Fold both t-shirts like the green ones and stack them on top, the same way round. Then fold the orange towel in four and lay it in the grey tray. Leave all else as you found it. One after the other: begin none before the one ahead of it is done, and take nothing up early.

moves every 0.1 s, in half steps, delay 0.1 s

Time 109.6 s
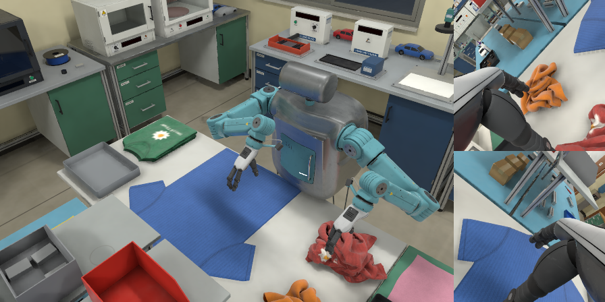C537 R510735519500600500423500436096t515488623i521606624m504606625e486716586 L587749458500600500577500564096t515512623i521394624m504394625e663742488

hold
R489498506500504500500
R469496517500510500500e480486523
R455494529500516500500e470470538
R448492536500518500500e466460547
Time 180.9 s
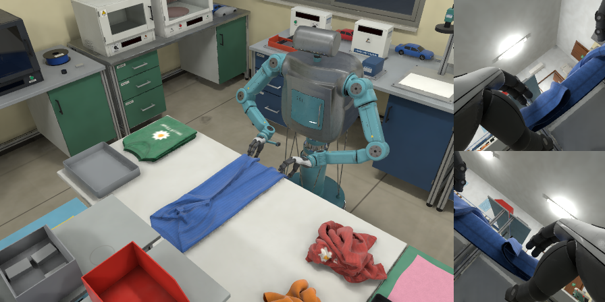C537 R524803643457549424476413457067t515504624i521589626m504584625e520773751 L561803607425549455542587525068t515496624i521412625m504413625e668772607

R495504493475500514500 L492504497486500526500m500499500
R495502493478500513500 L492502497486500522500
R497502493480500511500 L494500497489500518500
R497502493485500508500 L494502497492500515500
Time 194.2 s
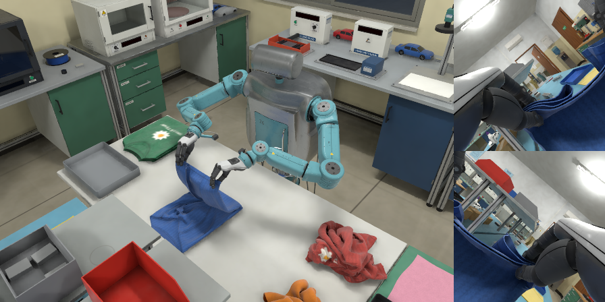C537 R445744560469576444463436433000t515535625i521549625m508551627e443742670 L480744525445577467566564540000t516463626i523449626m506449627e592737528

R484518485509500495500 L484518485505500493500
R477524480511500494500 L477524482506500489500
R475528478511500492500 L475528480506500487500
R476530476513500492500 L473532477508500485500
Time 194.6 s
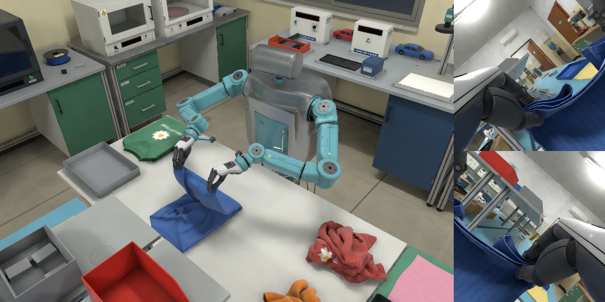C537 R441748557471581449461441429000t515535625i521549625m508551627e443741668 L477748522450581470569558542000t516463626i523449626m506449627e589737528

R474534476515500492500 L472536475508500485500
R472540473516500490500 L471538477508502485500
R472542473518500491500 L472542475511502483500
R474544474518500491500 L472544475511500483500
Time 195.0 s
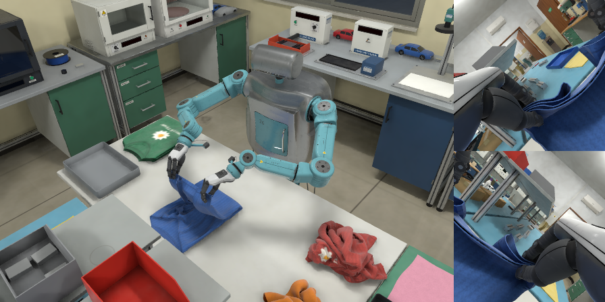C537 R435756552477588459457453423000t515535625i521549625m508551627e443740663 L471756518459588476576547545000t516463626i523449626m506449627e582736529

R474546474518500491500 L472546475509500481500
R474550476518500491500 L474548476509500481500e456488511
R476550476518500491500 L476548474511500483500e458486511
R477550476516500490500 L477550476510500485500
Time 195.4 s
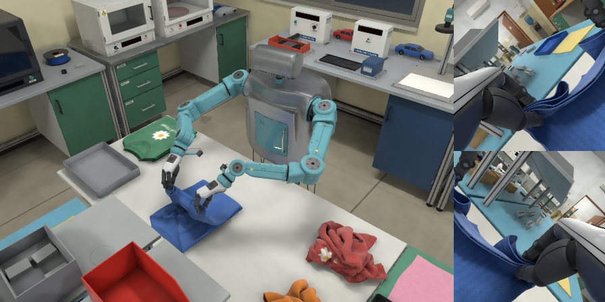C537 R430767547484594471454467418000t515535625i521549625m508551627e445739655 L466767512472594483581533548000t516463626i523449626m506449627e574734531

R479550476516500490500 L479550478508500485500
R481550479516500490500 L481550481509500483500
R483546481515500492500 L482548483509500483500
R486544486515500492500 L486544488508500485500
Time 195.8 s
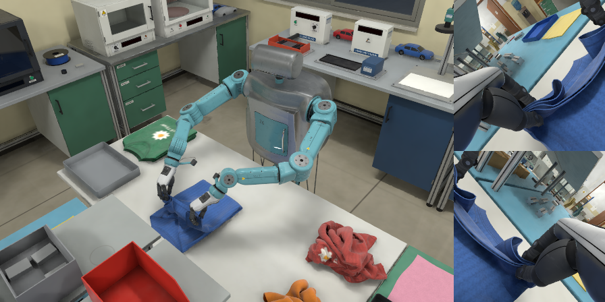C537 R426778543491598482452480414000t515535625i521549625m508551627e450738646 L462778508483598490584519550000t516463626i523449626m506449627e564733535

R490542488515500492500 L487540490508500485500
R493536491513500492500 L491536491508500487500
R493528493511500494500 L493530493506500489500
R497516495507500497500 L496518497
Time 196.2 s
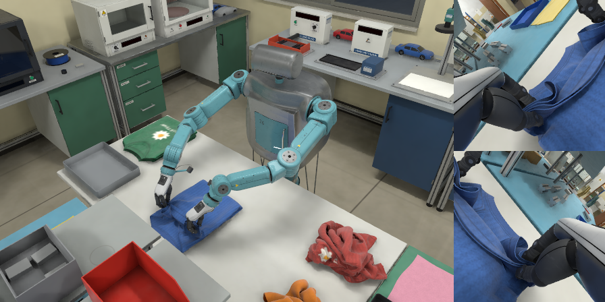C537 R424786541497600493452492413000t515535625i521549625m508551627e455736636 L460786506493600497586507551000t516463626i523449626m506449627e554733542

L498504500
hold
hold
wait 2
R500502502
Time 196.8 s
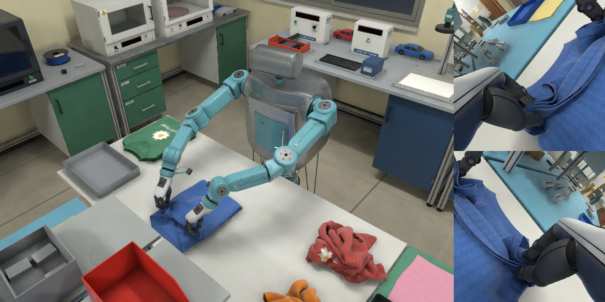C537 R424788540497600495452494413000t515535625i521549625m508551627e458736633 L460788506495600497586506551000t516463626i523449626m506449627e550733544

L502500502
hold
hold
hold
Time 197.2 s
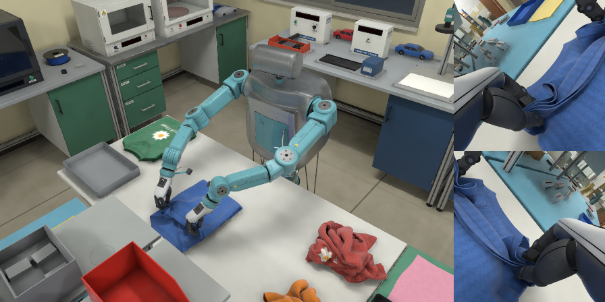C537 R424788541497600495452494413000t515535625i521549625m508551627e458736634 L460788506495600497586506551000t516463626i523449626m506449627e551733544

B504500500
B514500500
R500502500 B524500500
L496506497502500498500 B525500500
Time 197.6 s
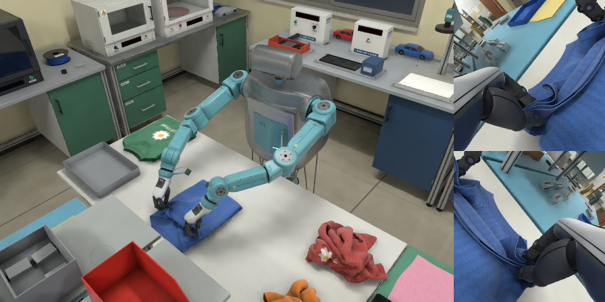C537 R422787538497600495452494413000t515535625i521549625m508551627e456736632 L458787504495600497586506551000t516463626i523449626m506449627e549733542

B514500500
hold
hold
L502498500
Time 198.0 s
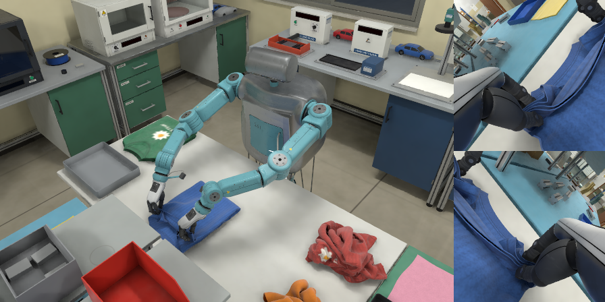C537 R418788534497600495452494413000t515535625i521549625m508551627e451736627 L454788500495600498586505551000t516463626i523449626m506449627e544733538

hold
hold
hold
hold
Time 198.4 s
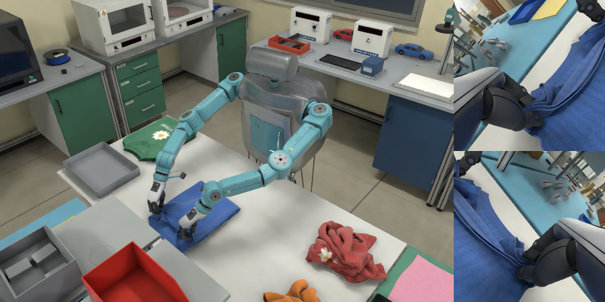C537 R418788534497600495452494413000t515535625i521549625m508551627e451736627 L454788500495600498586505551000t516463626i523449626m506449627e545733538

hold
R498502500502502498500 L500502498503498496500
R498502500507506495500 L498502498503494494500
R496502499509508493500 L496502497506492491500
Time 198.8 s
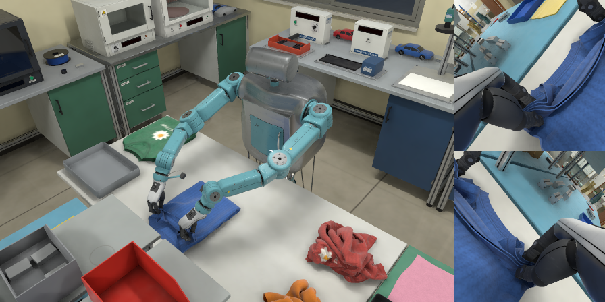C537 R418788534498600496451496413000t515535625i521549625m508551627e452736627 L454788500497600499585503552000t516463626i523449626m506449627e544732538

R496502497511510494500 L498504498506490491500
R494502497511510494500 L498502500505492493500
R498504498511510496500 L500502500503496494500e453474551
R500502502507506497500e541474462 L502502502501498496500
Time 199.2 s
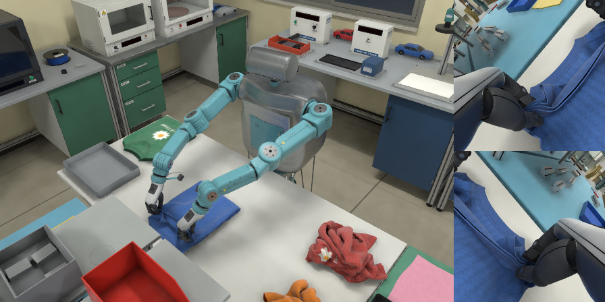C537 R417789534503600504445505417000t515535625i521549625m508551627e458731619 L454788499502600503582496557000t516463626i523449626m506449627e535729546

R500502502 L502500500
hold
L502502500
R500500500
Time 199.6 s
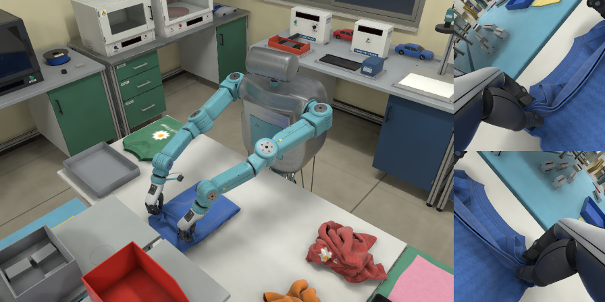C537 R417789534504600506443507418000t515535625i521549625m508551627e463728614 L454789499504600503582495557000t516463626i523449626m506449627e532727550

hold
hold
hold
R498496500497504504500i498482491m497489493 L498498498500494500500t502468486i496517492e515506484
R500498500493506505500t502520492i499491496m497496496 L498500498498490502500t501479491i497508496m498503496e530518466
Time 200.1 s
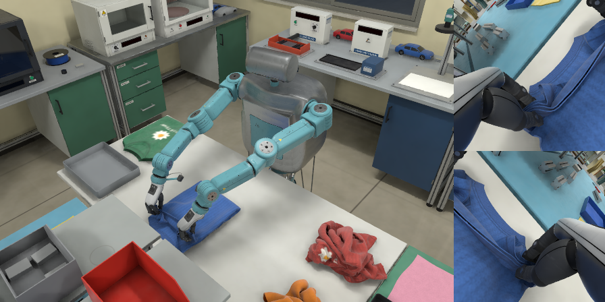C537 R417789534504600506443507418000t515535625i521549625m508551627e463728614 L454789499504600503582495558000t516463626i523449626m506449627e532727550

R499504504491504507500t501500498i500513502m498512499 L498502498495492505500t500501498i499491500m498488500
R500502500489502506500t500485500i500522501m500523501 L498500498492496511500t500517499i500480501m499481500
R498498498489498508500t500481500i499523500m500521500 L499500496492500511500t500521499i499478499m500484499
R497498495489496508500i500518499m500516500e482506521 L497500495492504511500i499482499m500485499
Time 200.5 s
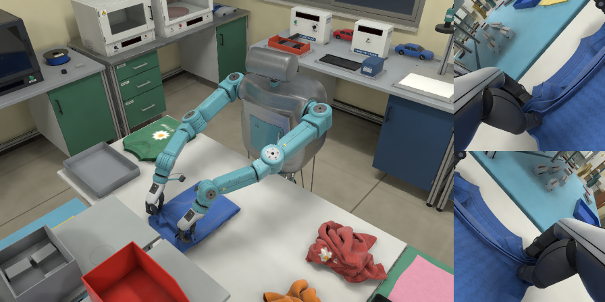C537 R417789534500600500441499420009t515535624i521558627m504560626e455734623 L453789499500600499579501562009t515464624i522441626m504439626e539731542

R493498495487494508500t500493500i500508499m500507500 L495498493490506513500t500508499i500493499m500492499
R493498493484494510500m500503500 L495498493490506515500t500502500m500496500
R493500493484496510500 L493498493489504517500
R491498492484496510500i500499500 L491498491489504517500i500501500
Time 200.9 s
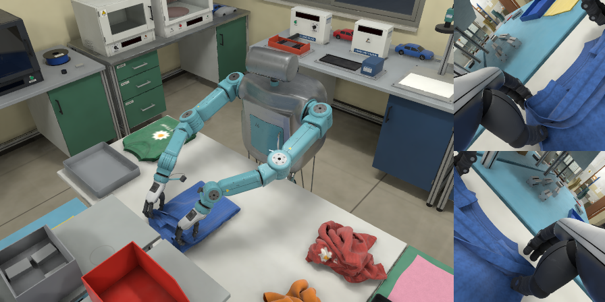C537 R416788533493599490444488418041t515519624i521575625m504575626e451736628 L452788497490599492580512559041t515481624i521425625m504425625e545733538

R489498490484494510500 L490500488490506515500t500499500
R486498488484494512500 L488498486490506515500
R486500486486496510500 L486498486492504515500
R484500485489496508500 L486500484492504513500
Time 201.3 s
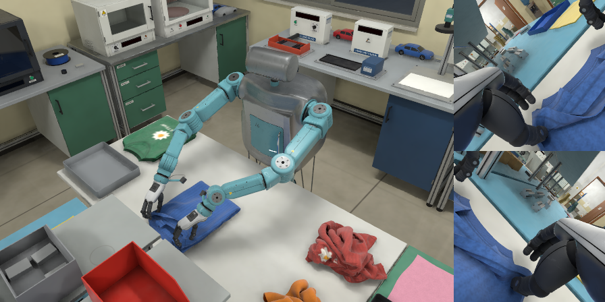C537 R413788530486597478449474418040t515519624i521574625m504574625e450739631 L450788495479597485580526554040t515481624i521426625m504426625e548736536

R486498486487496506500 L486500486492504513500
R486498488487496506500 L488498486492504513500
R487498490489496508500 L490496488492504513500
R491494491489496508500 L492494489492504511500
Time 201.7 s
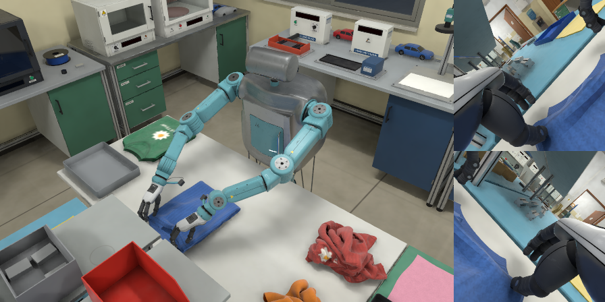C537 R410787527482593469452464420040t515519624i521574625m504574625e451740630 L446787491469593480579536550040t515481624i521426625m504426625e547738538

R495482495 L495484493497504508500
R498468500 L500468500500502502500
R505452507 L507450507500500498500
R512446512502500498500 L512446512
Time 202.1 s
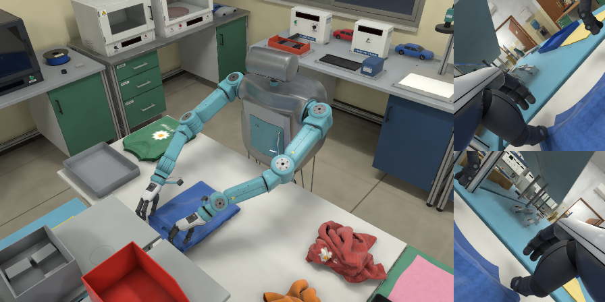C537 R408784525479591464455458421040t515519624i521574625m504574625e450740631 L445784490464591478578542547040t515481624i521426625m504426625e548737536

R509462509 L509464509502500498500e520482477
L503488505e506488491
hold
L500500500500500500500
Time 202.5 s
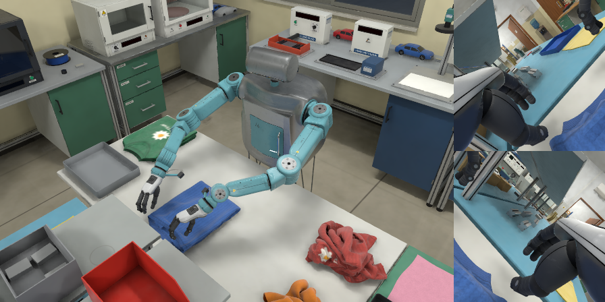C537 R410776527480591465455459420040t515519624i521574625m504574625e447738634 L447776492465591479578541547040t515481624i521426625m504426625e552734532

hold
hold
hold
hold
B496503504
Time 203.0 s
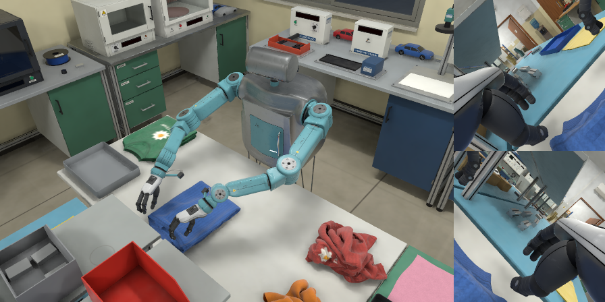C537 R410776527480591465455459420040t515519624i521574625m504574625e447738634 L447776492465591479578541547040t515481624i521426625m504426625e552734532

B487510514
B475519527
B464527537
R506496501 B459531542
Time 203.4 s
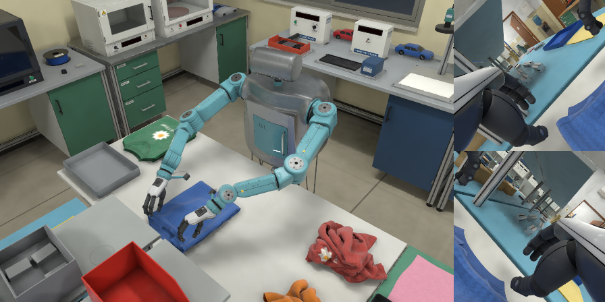C537 R421777522482591464458460419040t515519624i521574625m504574625e454738631 L460776488467592478576540551040t515481624i521426625m504426625e564734533

B461529541
B468523534
B480515521
hold
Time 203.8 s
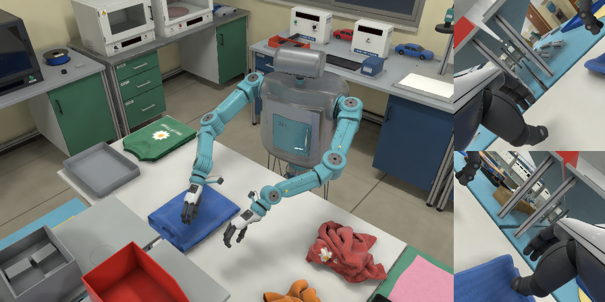C537 R459776510486591462469459414040t515519624i521574625m504574625e478738622 L501776481469591474569541559040t515481624i521426625m504426625e598734538

hold
hold
hold
hold
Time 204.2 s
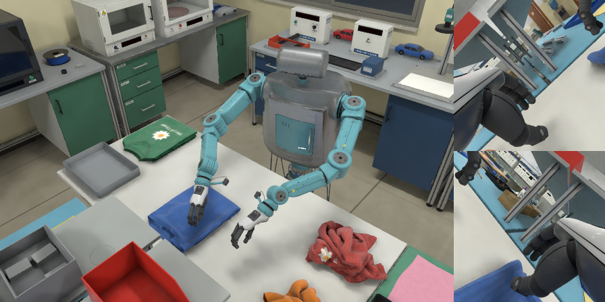C537 R462777509487591462469460414040t515519624i521574625m504574625e480738621 L504776481469591473569541560040t515481624i521426625m504426625e602734539

hold
hold
hold
hold
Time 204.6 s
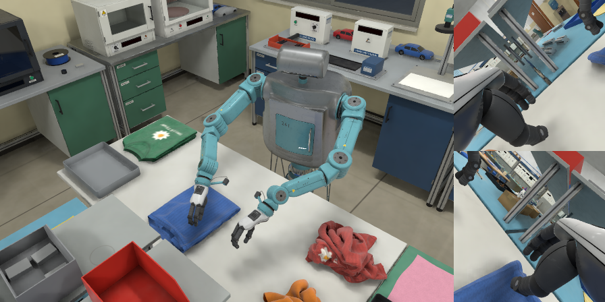C537 R462776509486591462469459414040t515519624i521574625m504574625e480738621 L505776480469591473569541560040t515481624i521426625m504426625e602734539

Rt500497501i500505500m500501500
Rt500482501i500522498m500513500
Rt499464496i500541491m500533496
Rt500453485i500547483m500543489
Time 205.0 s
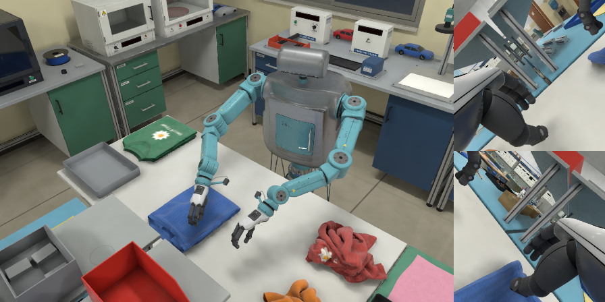C537 R463776509486591462470459414049t515515625i521580625m504577625e480738621 L505776480469591473569541560040t515481624i521426625m504426625e602734539

Rt500461482i500533485m500538486
Rt500477484i500519488
Rt501491492m500515491
Rt500497496
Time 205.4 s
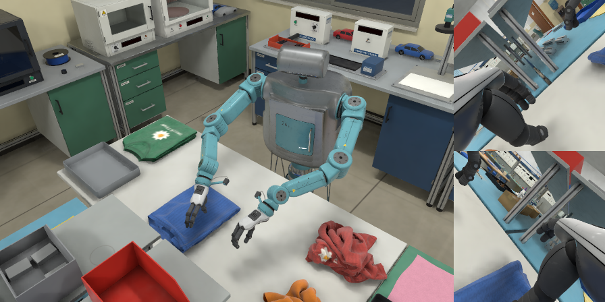C537 R463776509486591462470459414096t515467610i521626609m504622613e480738621 L505776480469591473569541560040t515481624i521426625m504426625e602734539

hold
R495502505502504498500t500499499 L509492508500502498500
R490504513505512497500 L521484518503502496500
R487504520505518497500 L532474525505502497500
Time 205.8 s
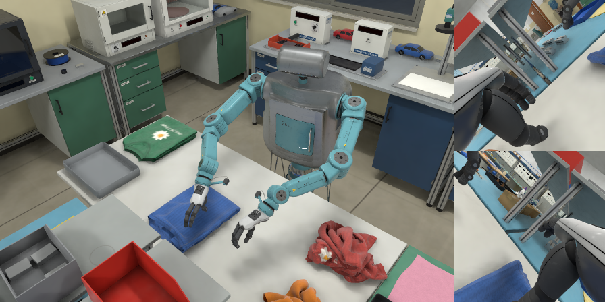C537 R462776509487592462468460414096t515464606i521630607m504630608e480738621 L505776481470592473569540560040t515481624i521426625m504426625e603734538

R486506524507522497500 L538470530505504495500
R481508527509524495500 L543468535505506493500
R481510529509526493500 L546466540505506493500
R483510530509528493500 L550464544507506493500
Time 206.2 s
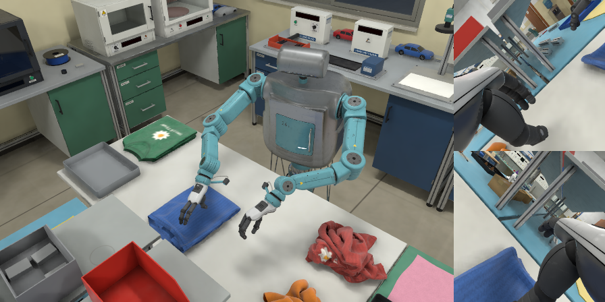C537 R459778515484594469454465418096t515464606i521630607m504631608e479739623 L513770488472593477572536559040t515481624i521426625m504426625e614732534

R485512530509530493500 L553464549508506491500e559472485
R485514528511530494500 L557466550508508491500
R487514528511530494500 L559468552508508491500
R488514526511532492500 L558470554508508491500
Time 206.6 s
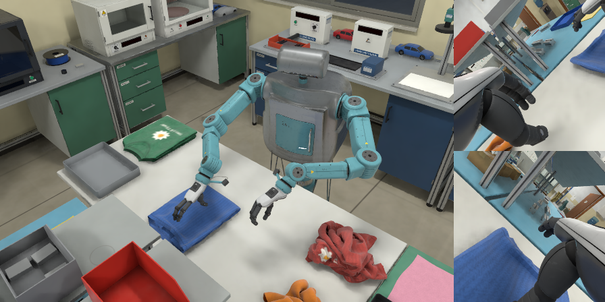C537 R455781522483596479436474428096t515464606i521630607m504631608e479740623 L525762498477596482577529557040t515481624i521426625m504426625e627728531

R490516527510532489500 L558470556506510491500
R490518525508532489500 L558472556505512493500
R492518525508530487500 L556476556505512493500
R494518523508528487500 L554478553505512493500e550476504
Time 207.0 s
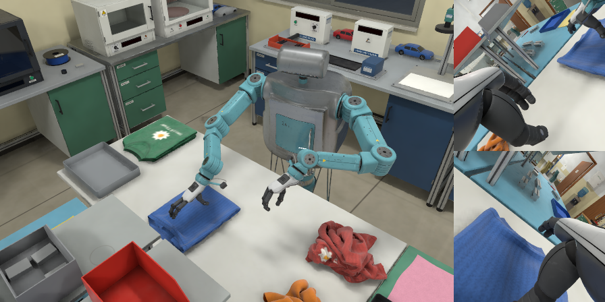C537 R453784528487599490419484444096t515464606i521630607m504631608e482740620 L537756510481597487582523553040t515481624i521426625m504426625e639724531

R497518522506526489500 L550478553505510493500
R497518520506526491500 L547482550505510493500
R499518518506524491500 L543486545505510493500
R502516514506520491500 L538488539505508495500
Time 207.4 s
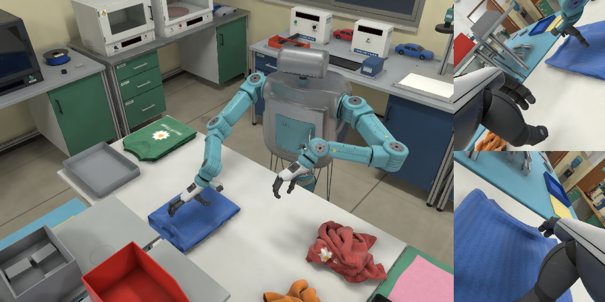C537 R452788533495600496408494461096t515464606i521630607m504631608e484740618 L548752521485598491587518547040t515481624i521426625m504426625e649720532

R502514512505518493500 L533490536503506496500
R501510506503512496500 L521494524503504496500
L509498509
hold
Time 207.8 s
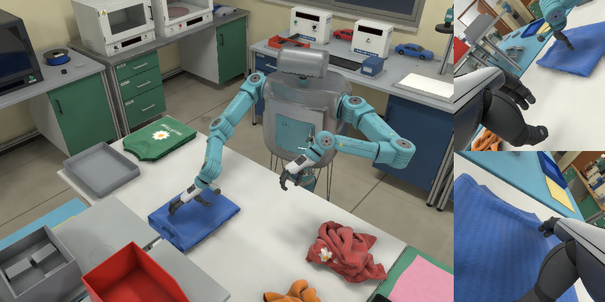C537 R453791535500600500404500473096t515464606i521630607m504631608e487740615 L555750529487599494589514543040t515481624i521426625m504426625e655719533

R500500500
hold
hold
L498500500
R498500500
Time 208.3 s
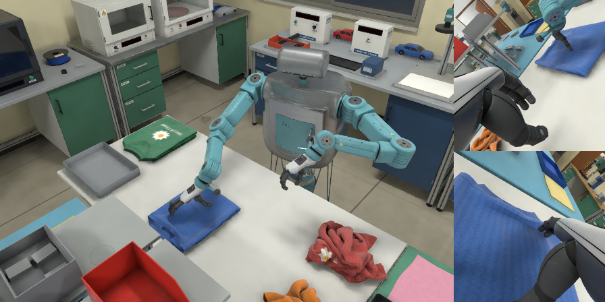C537 R453791535500600500404499473096t515464606i521630607m504631608e487740615 L555750529488599494589514543040t515481624i521426625m504426625e655719533

L498500500
hold
hold
R500506498
R500514498500500498500
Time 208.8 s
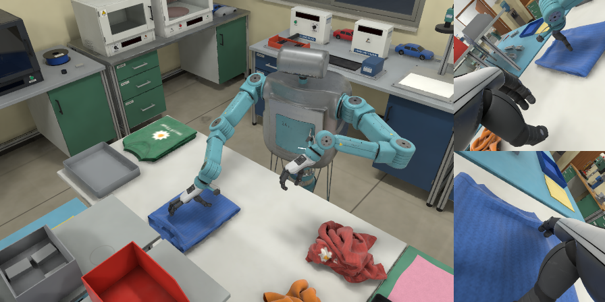C537 R452791535500600500404499473096t515464606i521630607m504631608e487740615 L555750529488599494589514543040t515481624i521426625m504426625e655719533

R500520500
R500524502
R500524500
R502524500
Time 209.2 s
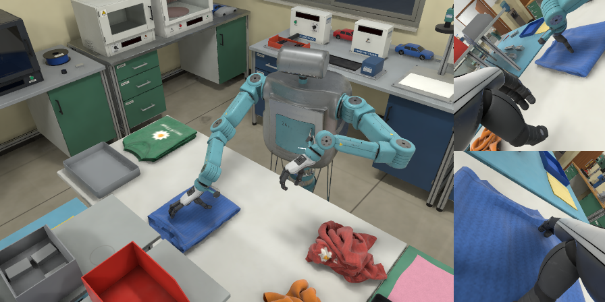C537 R453795535500600500404500473096t515464606i521630607m504631608e488741615 L555750529488599494589514543040t515481624i521426625m504426625e655719533

R502522500
R502518500
R500512500
Rm501499501
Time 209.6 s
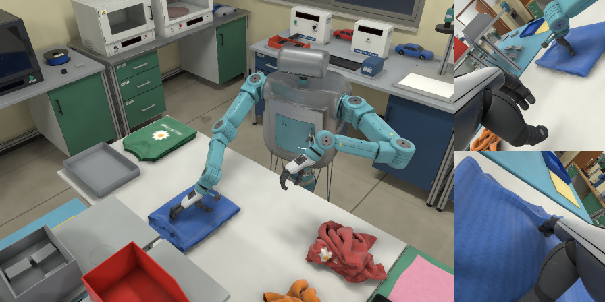C537 R453799535500600500404500473096t515463606i521630607m504631607e490742614 L555750529488599494589514543040t515481624i521426625m504426625e655719533

Rm501498501
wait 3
Rm501498502
hold
Rm501497502
R500506500t500501500
Rm500497502
hold
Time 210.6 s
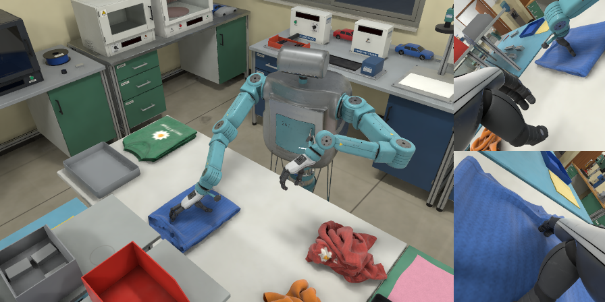C537 R453799535500600500404500473096t515463606i521630607m504631608e490742614 L555750529488599494589514543040t515481624i521426625m504426625e655719533

R502506502
hold
Rt501501501
hold
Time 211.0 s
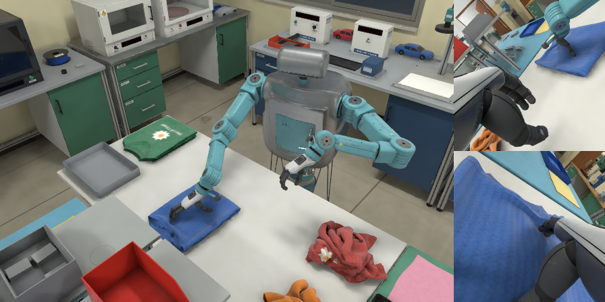C537 R453799535499600500404499473096t515464606i521630607m504631608e490742614 L555750529488599494589514543040t515481624i521426625m504426625e655719533

hold
Rm501496502
R501506504502494498500m501496503
R503506509502486498500t500500502
R506506511500482498500
R506506513501482496500t499500501
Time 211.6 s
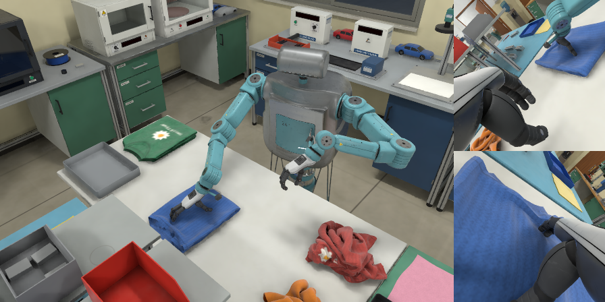C537 R453799536499600500406499467096t517464607i521630607m504631608e488743616 L555750529487599494589514543040t515481624i521426625m504426625e655719533

R508508513501480496500
R508508515500476498500t498501500
R510508516500476498500
R509506518501474496500t497501500m501496502
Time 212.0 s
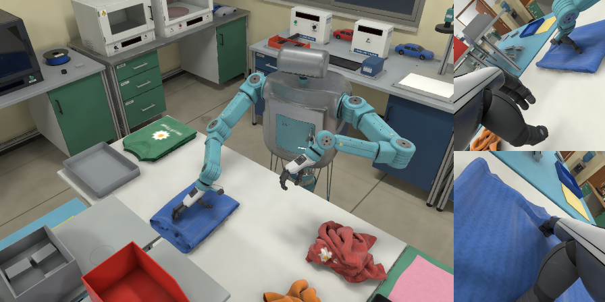C537 R454799539499600500412499453096t516464607i521630607m504631608e483747623 L555750529487599494589514543040t515481624i521426625m504426625e655719533

R509508518501474496500
R509508518502472498500t498500500
R511508518502472498500
R511508520502472498500t499500500
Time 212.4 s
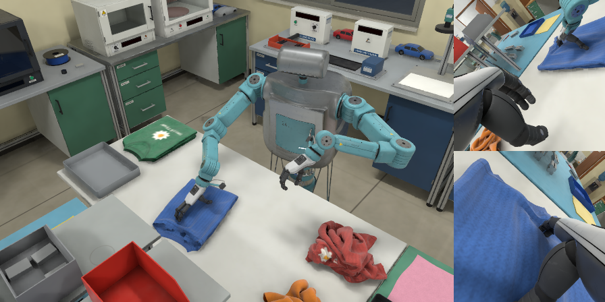C537 R456799542499600500422499437096t515464606i521630607m504631608e478749630 L555750529487599494589514543040t515481624i521426625m504426625e655719533

R509508520501470496500
R509508520501470496500
R511508520503470496500m501496502
R513508520502468498500
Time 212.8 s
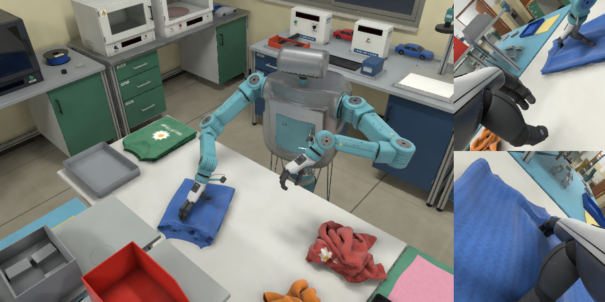C537 R458799546500600499436499423096t515464606i521630607m504631608e474750638 L555750529487599494589514543040t515481624i521426625m504426625e655719533

R511508522502468498500
R511508522503468496500
R511508522503468496500t500500499
R511508520502470498500
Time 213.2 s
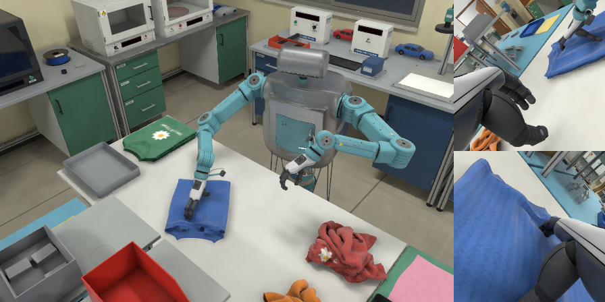C537 R460799549500600499455499411096t515464606i521630607m504630608e470750644 L555750529487599494589514543040t515481624i521426625m504426625e655719533

R511508520502470498500
R511510522502470498500
R511510522502470498500
R511508520504470499500t500501501
